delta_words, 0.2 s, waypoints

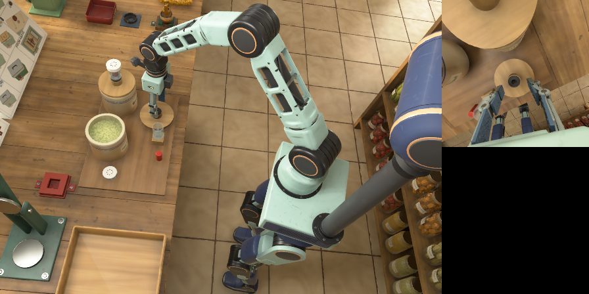R -91 1061 768, 1 100 0, 28 0 96, 62. Base. Camera 1147, 11 86 50, 99 -12 0

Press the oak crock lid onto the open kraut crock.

R right 0 tipaway 0 B500500500
